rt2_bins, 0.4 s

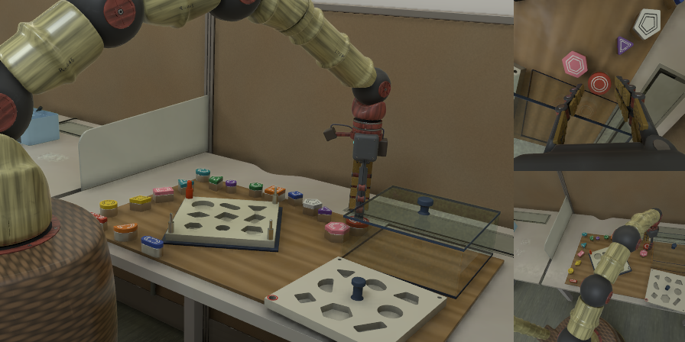R 811 1 71, 0 0 -100, 71 71 0, 64. Base. Camera -144 -891 564, 57 76 -31, 81 -58 4

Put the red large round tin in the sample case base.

0 128 128 114 128 128 128 132 128 128 128
